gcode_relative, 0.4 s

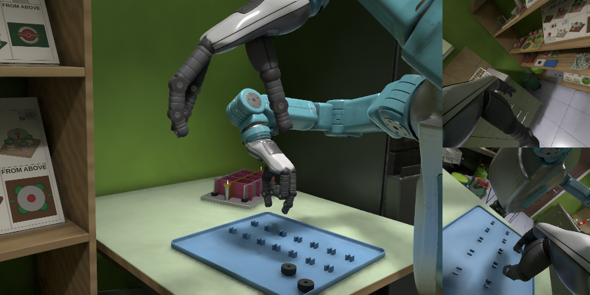R 294 -399 105, 0 1 -100, -26 97 1, 23, tips 15 21 124, 15 73 125, 6 43 74. L 542 5 337, -1 1 -100, -100 0 1, 96, tips 15 12 123, 21 -106 124, 4 -106 125. Base. Camera 708 470 400, -31 -93 -18, -95 31 3

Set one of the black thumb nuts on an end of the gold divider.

T1 G91 G1 X16.8 Y77.2 Z0.0 A-1.2 B0.1 C27.6 S22.7
